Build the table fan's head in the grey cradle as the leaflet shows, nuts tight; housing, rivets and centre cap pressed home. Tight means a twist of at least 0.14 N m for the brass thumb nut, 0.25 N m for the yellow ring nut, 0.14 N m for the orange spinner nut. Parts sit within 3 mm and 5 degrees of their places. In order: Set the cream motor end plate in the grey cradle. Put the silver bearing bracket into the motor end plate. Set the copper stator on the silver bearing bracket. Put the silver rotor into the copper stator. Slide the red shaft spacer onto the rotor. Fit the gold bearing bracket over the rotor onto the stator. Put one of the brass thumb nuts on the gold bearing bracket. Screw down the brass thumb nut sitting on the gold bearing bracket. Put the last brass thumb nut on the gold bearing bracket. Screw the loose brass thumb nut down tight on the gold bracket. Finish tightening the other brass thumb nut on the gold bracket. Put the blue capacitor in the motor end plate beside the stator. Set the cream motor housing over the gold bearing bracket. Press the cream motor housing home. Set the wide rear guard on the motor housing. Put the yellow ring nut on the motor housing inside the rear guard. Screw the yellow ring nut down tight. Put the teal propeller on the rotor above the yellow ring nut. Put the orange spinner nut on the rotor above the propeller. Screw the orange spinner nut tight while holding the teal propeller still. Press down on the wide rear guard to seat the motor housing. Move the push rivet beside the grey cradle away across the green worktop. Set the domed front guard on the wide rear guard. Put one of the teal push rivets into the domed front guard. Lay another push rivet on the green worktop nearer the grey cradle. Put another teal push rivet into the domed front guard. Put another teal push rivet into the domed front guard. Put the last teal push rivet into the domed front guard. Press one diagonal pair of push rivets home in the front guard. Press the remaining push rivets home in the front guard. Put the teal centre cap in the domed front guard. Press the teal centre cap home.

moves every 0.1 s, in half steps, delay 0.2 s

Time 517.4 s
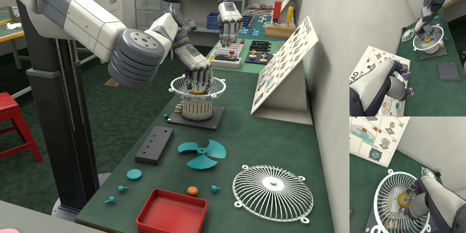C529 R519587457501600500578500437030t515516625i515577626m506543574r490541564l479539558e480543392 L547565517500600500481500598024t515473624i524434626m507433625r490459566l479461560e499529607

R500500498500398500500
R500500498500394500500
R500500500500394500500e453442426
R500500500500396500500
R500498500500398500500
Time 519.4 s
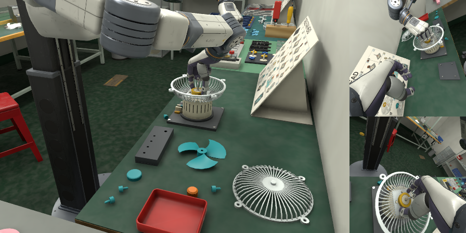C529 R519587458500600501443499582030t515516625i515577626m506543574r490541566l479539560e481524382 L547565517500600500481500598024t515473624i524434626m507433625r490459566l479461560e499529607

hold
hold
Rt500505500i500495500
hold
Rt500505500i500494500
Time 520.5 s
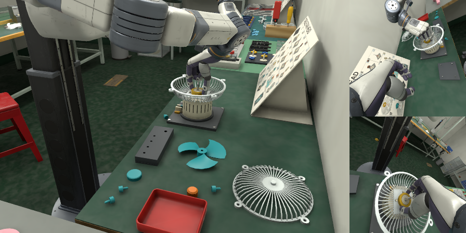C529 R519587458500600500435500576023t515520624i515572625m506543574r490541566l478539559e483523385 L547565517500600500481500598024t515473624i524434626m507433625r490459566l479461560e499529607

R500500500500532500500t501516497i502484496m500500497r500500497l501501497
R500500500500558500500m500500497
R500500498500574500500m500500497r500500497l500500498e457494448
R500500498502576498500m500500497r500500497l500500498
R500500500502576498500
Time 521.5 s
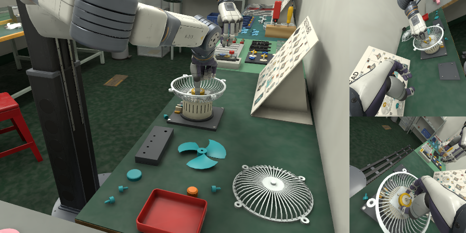C529 R518587458500600499523501597022t512521624i517571625m507543565r490541557l479541552e471518370 L547565517500600499481501598024t515473624i524434626m507433625r490459566l479461560e499529607

R508500495500580498500t510516497i499485496r499501499
R508502495500580500500
R507502493500580500500
R506502495500580498500t501515497m500501500r500501499
R502500496500580498500t498513497i501487497
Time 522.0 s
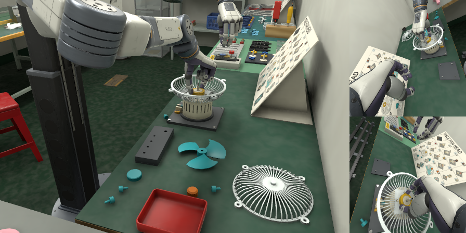C529 R518587458499600500578500562020t519522624i516570625m507544563r490542556l478541551e466524367 L547565517500600499481501598024t515473624i524434626m507433625r490459566l479461560e499529607

R502500498500580498500t497514497i501485497
R502502498500578500500e531542547
R500502498500576500500t498513497i501486497e540530554
R500502498498576500500t498508498i501491498e544524558
R500502496498578500500t499510498i501489498
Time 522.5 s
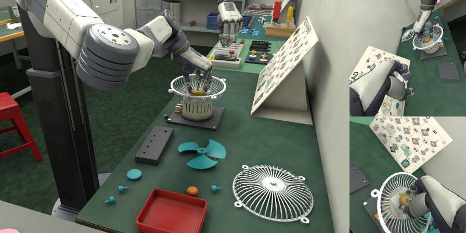C529 R519587458500600501600500499021t518522624i515571625m507545563r490543556l478541551e469537375 L547565517500600500481500598024t515473624i524434626m507433625r490459566l479461560e499529607

R500504496498578500500t501512498i501488497
R498504498498570500500t501514498i501487497e530524561
R496504498498544502500t501515497i501485496
Rt501511498i501490498
Rt500503499i500497499
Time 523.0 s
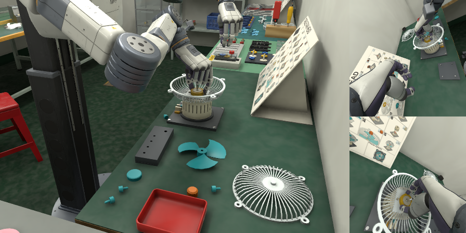C529 R519586458501600501580499439021t516522624i516570625m507545563r490543556l478541551e478545391 L547565517500600500481500598024t515473624i524434626m507433625r490459566l479461560e499529607

Rt500498500i500501500
Rt499496500i499503500
Rt499495500i500506500m500500501r500500501
Rt498495500i499506500m500499505r500499502l501498503
Rt499497500m500498507r500498506l500498505
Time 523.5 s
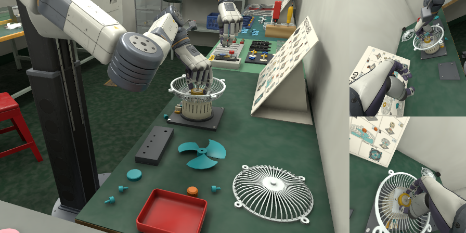C529 R519587457501600500577500437025t517519624i516573625m507545563r490543556l478541551e479545393 L547565516500600500481500598024t515473624i524434626m507433625r490459566l479461560e499529607

Rt499499500i499502500m500498508r500499504l500499504
Rm500500506r500499507l500499502
Ri500499500m500500504r500499505l501500502
Rr500498503
Rr500500502
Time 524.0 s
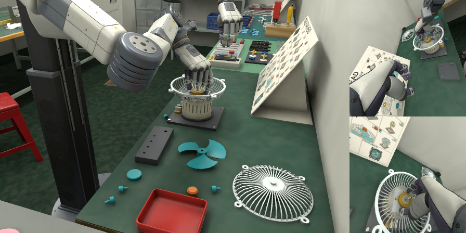C529 R518587457500600500578500437030t515516624i515578625m507543572r490541563l478539556e479545393 L547565517500600500481500598024t515473624i524434626m507433625r490459566l479461560e499529607

Rr500500501l500500502
hold
R502500500500474500500l500500502
R500500500500432500500m500500501e480458438
R500500498500400500500
R498500498500390500500
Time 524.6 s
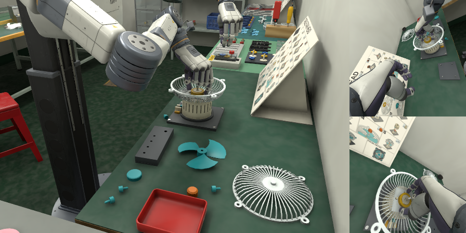C529 R519587457500600500585500447030t515516624i515578625m506543574r490540566l478539559e479544391 L547565517500600499481501598024t515473624i524434626m507433625r490459566l479461560e499529607

R498500498500388500500e449438415
R498500500502388500500
R500500500502390502500
R500500502502394502500e493412471
R502498502502416500500e513408491
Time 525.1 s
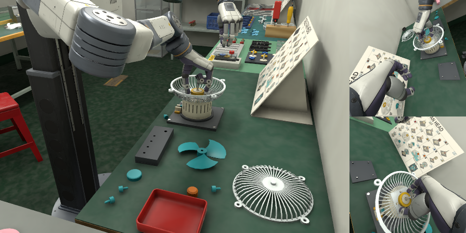C529 R518587457500600499592501539030t515516624i515577625m506543575r490540566l478539559e469529371 L547565516500600499481500598024t515473624i524434626m507433625r490459566l479461560e499529607

R504500500504454498500
R502504500
R500504498
hold
hold
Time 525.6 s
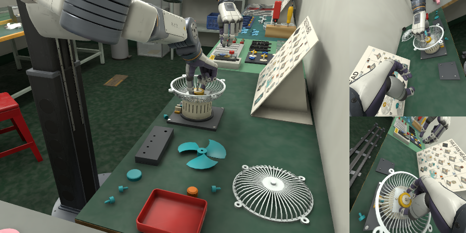C529 R519588458501600500564499577030t515516624i515577625m506543575r490540566l478539559e469514367 L547565517500600499481500598024t515473624i524434626m507433625r490459566l479461560e499529607

hold
R502502500498500500500t500505500i500495500
hold
Ri500495500
Rt499499500i500495500
R500502500500504502500i500495500
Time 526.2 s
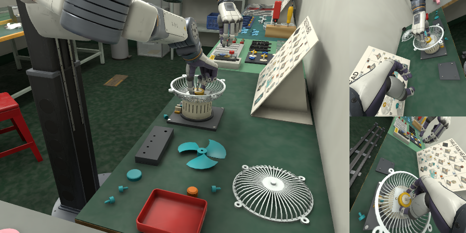C529 R519588457500600500564500577026t515518624i515575625m506543575r490540566l478539559e469514368 L547565517500600500481500598024t515473624i524434626m507433625r490459566l479461560e499529607

R500502500500510502500i500495500
R500502500500514500500t500507499i501494499m500500499
R500502498500516500500t501519497i502483496m500500497r500500498l501500498
R498502498500516500500t503530492i504473491r500500497
R500502500498516500500t503531491i504470489m500500497l501500497
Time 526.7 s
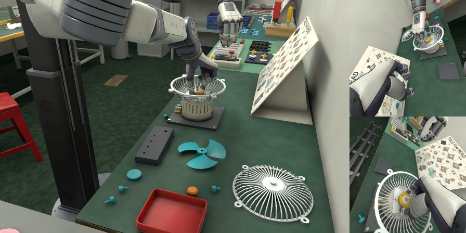C529 R519588457500600500568500573025t515518624i515571626m507543574r490540566l478539559e469516368 L547565517500600499481500598024t515473624i524434626m507433625r490459566l479461560e499529607

R500502500498516500500t504532490i504468488m500500497r500500497
R500502500500516500500m500500497r500500497l501500498
R500502500500516500500i506470489m500500497l500500498
R500502500500516500500m500500497r500500497l500500498
R498502502500514500500
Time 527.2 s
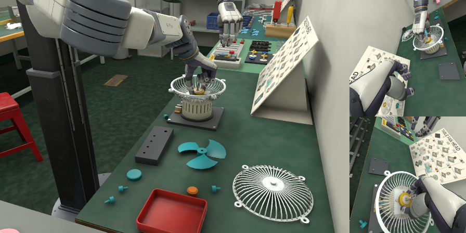C529 R519588457500600500578500563021t513521624i514570625m507543570r490540562l479539556e468519368 L547565517500600499481500598024t515473624i524434626m507433625r490459566l479461560e499529607

R498502502500514500500t507530490i497469488m500500497r500501497l500501498
R498502502500514500500t510530491m500500497l500501498
R496500504500514500500t512530490i493469487r500501498
R496500504500514502500t514531490i491469487m500501498r500501498l500501498
R496500504500514502500
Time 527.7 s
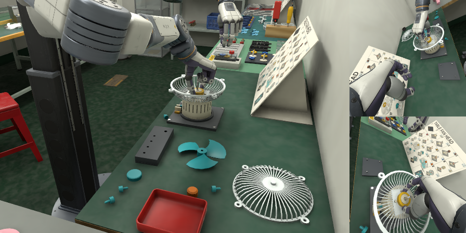C529 R519588457501600500586499552018t510523624i529568625m507543565r490541558l479540553e468523368 L547565516500600500481500598024t515473624i524434626m507433625r490459566l479461560e499529607

R498500502498514500500t515532490i497469488l500501499
R498502502500514500500i503471489m500501499r499501499
R498502502500514500500
R495504507500514500500t507532489i494467486r499502499
R498500504500516500500i505471490
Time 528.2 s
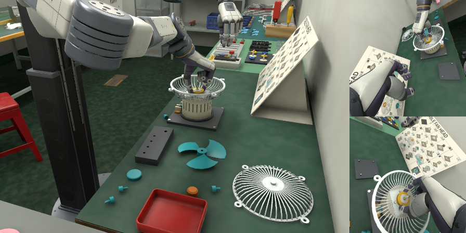C529 R519587457500600500592500540021t518521625i526569626m507545563r490542556l478542551e468525369 L547565516500600500481500598024t515473624i524434626m507433625r490459566l479461560e499529607

R498500502500516500500
R498502502500516500500e509504509
R498502504500516500500
R499502506500516500500i501470488
R499502506500516500500
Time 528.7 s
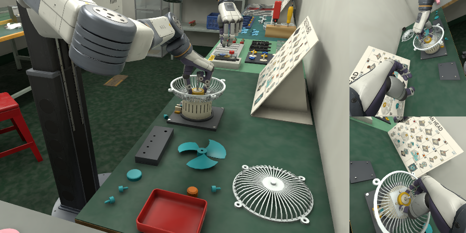C529 R519588457500600499596500528022t517521624i519570626m507545563r489543556l478542551e469528371 L547565516500600500481500598024t515473624i524434626m507433625r490459566l479461560e499529607

R500502504500516502500
R500500500500516500500i504471490
R500500500500516500500
R500500500500516500500
R500500500500512500500
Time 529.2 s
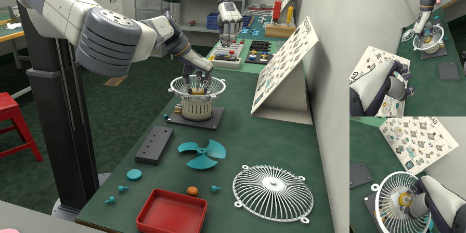C529 R519588458500600500599500516022t515521624i514570625m507545562r489543556l478542551e471530374 L547565517500600500481500598024t515473624i524434626m507433625r490459566l479461560e499529607

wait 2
Rt509525493i504478493
Rt503509499i501492499
Rt500499500i500501500
Rt500497500i499503500
Rt501495500i499505500
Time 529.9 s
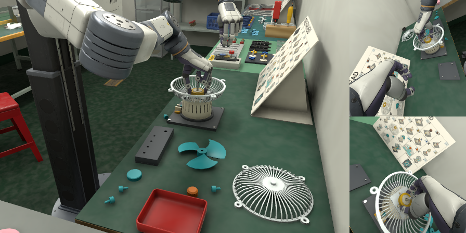C529 R519588457500600500600500509023t514520624i515571625m507545562r489543556l478542551e472531375 L547565516500600500481500598024t515473624i524434626m507433625r490459566l479461560e499529607

Rt502494500i500507500m500499505r500498504l500498504
Rt501496500i500507500m500498507l500499503
Rt501499500i501506500m500499508r500498507l501498506
Rt500501500i501502500m500500506r500500504l501500503
Rt500502500m500500505r500500504l500500503
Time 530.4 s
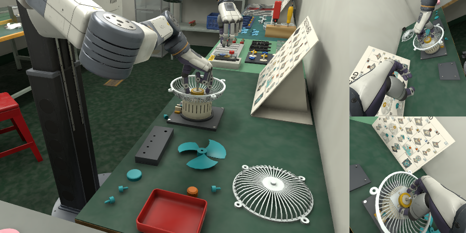C529 R519588457500600500600500508032t515514624i514579625m507544568r490541559l478540554e472531375 L547565516500600500481500598024t515473624i524434626m507433625r490459566l479461560e499529607

Rr500499504l501499503
Rt500508499i500493499m500500501r500499502l501499502
Rt501515498i501486498m500500497r500500499l501500499
Rt501519497i501481497r500500497
Rt500495501i499504501m500500501r500500501l500500501
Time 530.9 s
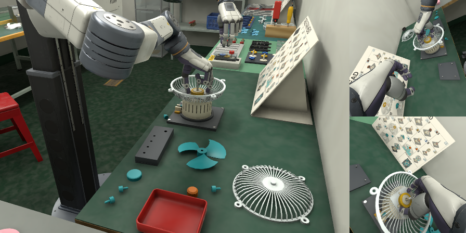C529 R519588457500600500600500508027t515518624i515577625m507544574r490540565l479539559e472531375 L547565517500600500481500598024t515473624i524434626m507433625r490459566l479461560e499529607

Rt500493501i499506501l500500502
Rt501489500i500510500
Ri500506500l500500501
Rt500493500i500502500
hold
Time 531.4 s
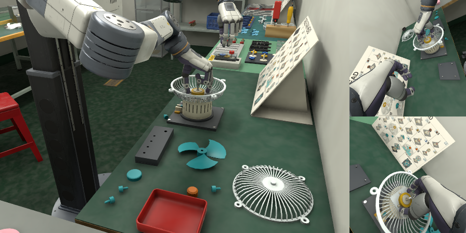C529 R519588458500600500600500508033t515514625i515580625m507544574r490540566l478539559e472531375 L547565517500600500481500598024t515473624i524434626m507433625r490459566l479461560e499529607

R500498500i500499500
R500492500t499500500
R500476500t500502500
R500454500t500504500
R500442500e510464495
R500448500
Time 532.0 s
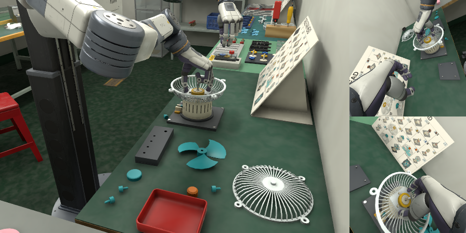C529 R519586457500600500600500508037t515510625i515580625m507544574r490540566l478539559e472530375 L547565516500600500481500598024t515473624i524434626m507433625r490459566l479461560e499529607

R500464500
hold
hold
hold
R503500486500496500500t500488500i500513500
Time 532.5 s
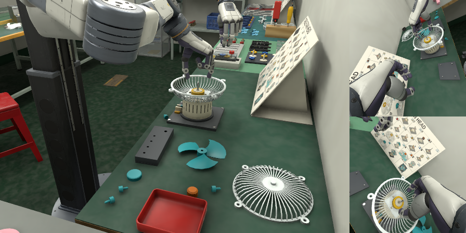C529 R519575458500600500600500508034t515513625i515580625m507544574r490540566l478539559e474524374 L547565517500600500481500598024t515473624i524434626m507433625r490459566l479461560e499529607

R503498468500492500500t500484500i500517500
R506494439500484500500
R508494415500478502500
R510496399500474502500
R512502394500474500500e408468441
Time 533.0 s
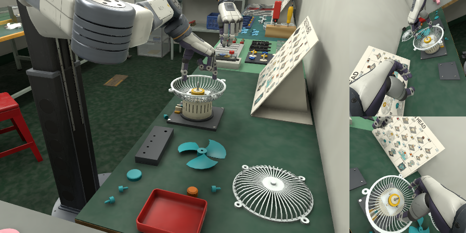C529 R519575451500600499599500514056t515499625i515596625m507544574r490540566l478539559e468522368 L547565517500600499481501598024t515473624i524434626m507433625r490459566l479461560e499529607

R512518396500474500500e413472450
R510536402500474500500
R508560415502478502500
R506576423500480502500
R505584431500482500500
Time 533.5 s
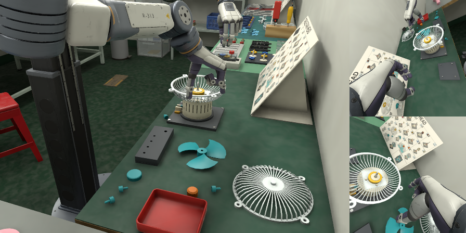C529 R522578426499600499593501536059t515496625i515597625m507544574r490540566l478539559e447516355 L547565517500600499481501598024t515473624i524434626m507433625r490459566l479461560e499529607

R506580439500484500500
R503562453500488500500
R503540470500492500500
R501520486
hold
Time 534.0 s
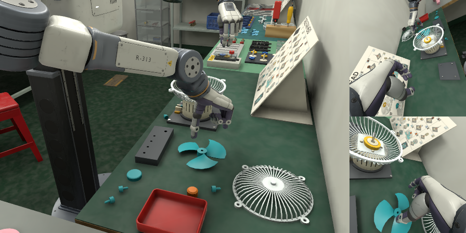C529 R524597409499600500587501550059t515496625i515597625m507544574r490540566l478539559e440520353 L547565516500600500481500598024t515473624i524434626m507433625r490459566l479461560e499529607

R502500500
hold
hold
R500508500e506496501
R500518500
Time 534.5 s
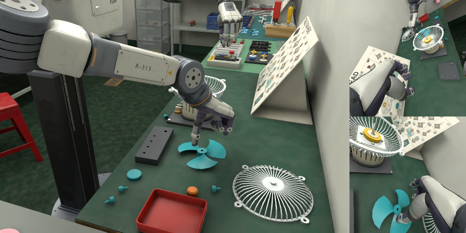C529 R524599407499600500586501551059t515496625i515597625m507544574r490540566l478539559e440520353 L547565517500600500481500598024t515473624i524434626m507433625r490459566l479461560e499529607

R500530500498500498500
R498538500
R500534500
R500526500
R500514500
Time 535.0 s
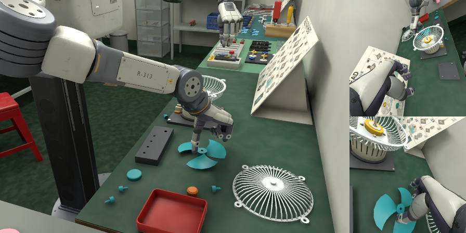C529 R524606407499600499586501551059t515496625i515597625m507544574r490540566l478539559e442522354 L547565517500600500481500598024t515473624i524434626m507433625r490459566l479461560e499529607

R500506500
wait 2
R500500500t500504500i500495500
hold
Rt500504500i500495500
Rt500504500i500501500
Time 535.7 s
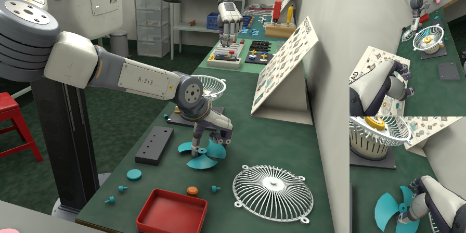C529 R524608407499600499586501551056t515498625i515594625m507544574r490540566l478539559e442524354 L547565516500600500481500598024t515473624i524434626m507433625r490459566l479461560e499529607

Rt500503500i500497500
Rt500507501i501492501m500500497r500500498l501500498
Rt500505501i501490501r500500497
Rt500507501m500500497l501501497
Rm500500497r500500497
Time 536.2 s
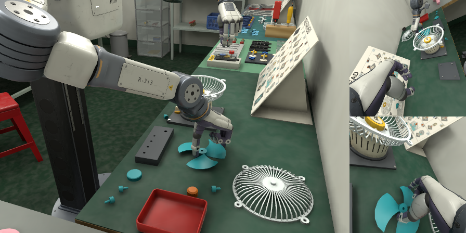C529 R524608407499600499586501551052t515501625i515592625m507544572r490540565l479539558e442524354 L547565516500600500481500598024t515473624i524434626m507433625r490459566l479461560e499529607

Rt500508500m500500497r500500497l501500498
Ri500493500m500500497l500500498
Rm500500497r500500497l500500498
hold
Rm500500497r500501498l500501498
R500498500
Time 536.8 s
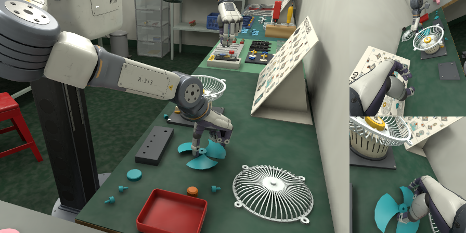C529 R524608407499600499586501551052t515500624i515591625m507544567r490540560l479540554e442524354 L547565516500600500481500598024t515473624i524434626m507433625r490459566l479461560e499529607

R500492500
R500478502t501508501m500501499r500501499
R501464506500498500500
R499442514500494500500
R498422520500488500500
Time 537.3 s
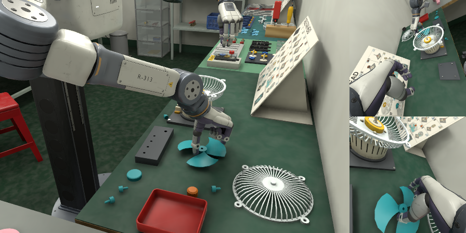C529 R524605407500600499586501551052t515500624i515591625m507544564r490541558l478541553e442523354 L547565516500600500481500598024t515473624i524434626m507433625r490459566l479461560e499529607

R497406528500486500500
R497402534500484502500e506454495
R498406540500480502500
R497416547500476500500
R496440557500472500500
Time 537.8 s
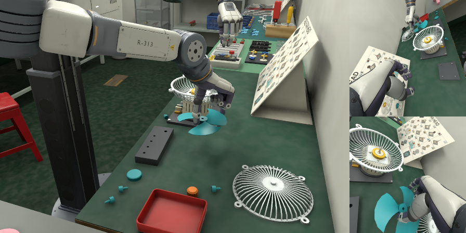C529 R524584414500600499580501560053t516501625i515592625m507545564r490542558l478541553e441515352 L547565516500600500481500598024t515473624i524434626m507433625r490459566l479461560e499529607

R495462567500468502500
R495482575500466502500
R498490577502464500500
R496494577502464500500e553502525
R495494575500464500500e555500529
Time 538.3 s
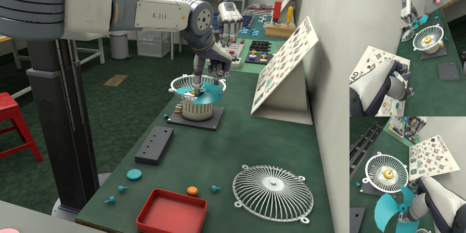C529 R522573430500600498561501579053t516501625i515592625m507545564r490542558l478541553e449510355 L547565516500600500481500598024t515473624i524434626m507433625r490459566l479461560e499529607

R495496575500464500500e555502531
R494498577500462500500e558508536
R494500577500462500500e558510540
R495500575500464500500e556508543
R497506569502468500500
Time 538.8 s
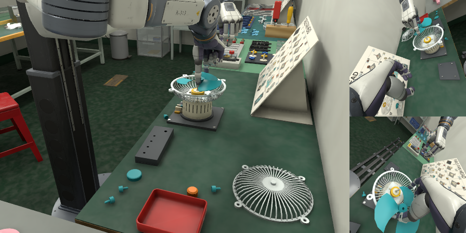C529 R521571450501600499532501595053t516501625i515592625m507545564r490542558l478541553e463511363 L547565516500600500481500598024t515473624i524434626m507433625r490459566l479461560e499529607

R496510557502474500500
R496514537500484500500
R498512518500492500500
R499508506500496500500
R500504500
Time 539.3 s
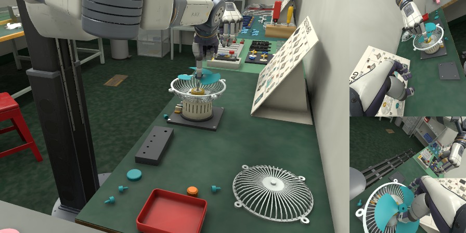C529 R520574463501600499510501600053t516501625i515592625m507545564r490542558l478541553e474514372 L547565517500600500481500598024t515473624i524434626m507433625r490459566l479461560e499529607

hold
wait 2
R500502502
R498504502
R498506504498500500500
R498504502
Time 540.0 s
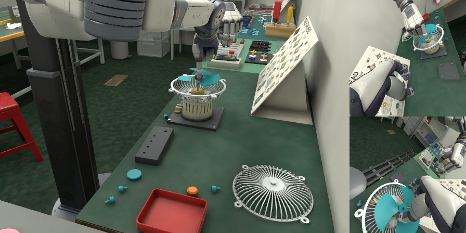C529 R520574464501600499509501600053t516501625i515592625m507545564r490542558l478541553e475515373 L547565517500600500481500598024t515473624i524434626m507433625r490459566l479461560e499529607

R498504502
R498504500
R500508500
R500510500
R500512500
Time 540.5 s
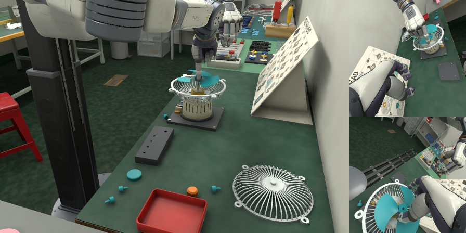C529 R519576464501600498509502600053t516501625i515592625m507545564r490542558l478541553e476515374 L547565517500600500481500598024t515473624i524434626m507433625r490459566l479461560e499529607

R500512500
R502510500
R500510500
R500512500
R500512500
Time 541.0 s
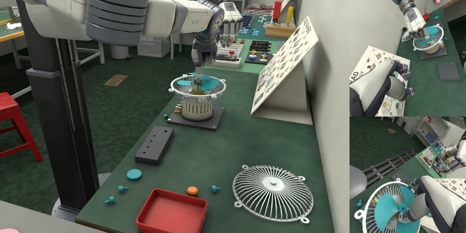C529 R519579464501600498509502600053t516501625i515592625m507545564r490542558l478541553e475517374 L547565517500600500481500598024t515473624i524434626m507433625r490459566l479461560e499529607

R500512500
R500512500
R500512500
R500512500
R500510500
